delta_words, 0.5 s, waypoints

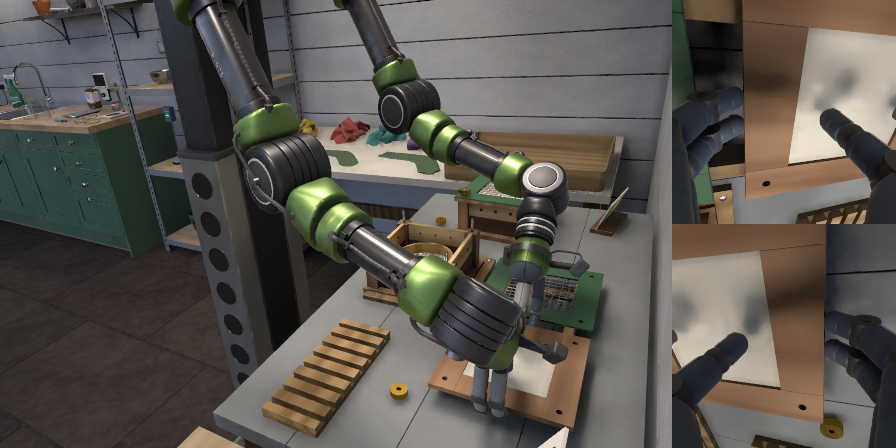R 183 516 547, 14 96 23, -50 27 -82, 55, tips 0 -36 146, 12 37 147, -12 37 146. L 259 516 673, -14 96 -23, -49 -27 -83, 55, tips 0 36 146, 12 -36 147, -12 -37 147. Base. Camera 565, -4 40 91, 99 10 0

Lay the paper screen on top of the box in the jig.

R right 3 away 6 tipaway 0 close 11t500500500i500494500m500494500 L left 3 near 6 tipaway 0 close 12t500500500i500505499m500505499 B500500500
